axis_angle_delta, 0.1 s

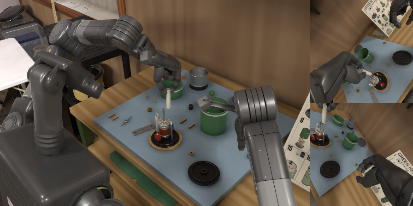R 449 -280 185, 0 1 -100, 88 47 0, 14, tips 15 32 124, 24 61 126, 6 61 125, -10 40 66, -21 39 59. L 444 -18 228, 0 0 -100, -93 38 0, 1, tips 15 -35 124, 16 -57 125, 6 -45 63, -10 -42 56, -22 -41 51. Base. Camera -84 -587 745, 52 62 -59, 74 -67 -6

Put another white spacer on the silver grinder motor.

right position: 0.0 0.1 0.0; rotation: -0.92 0.28 0.27 0.1; gripper: 1.4; thumb: 0.0 0.0 0.0; index: 0.0 0.0 0.0; middle: 0.0 0.0 0.0; ring: 0.0 0.0 0.0; little: 0.0 0.0 0.0
left position: -0.6 -1.2 -2.4; rotation: -0.09 0.14 -0.99 3.3; gripper: 0.0; thumb: 0.2 -1.3 -0.4; index: 0.2 1.2 -0.4; middle: 0.0 0.0 0.0; ring: 0.0 0.0 0.0; little: 0.1 0.0 0.1
base: 0.0 0.0 0.0
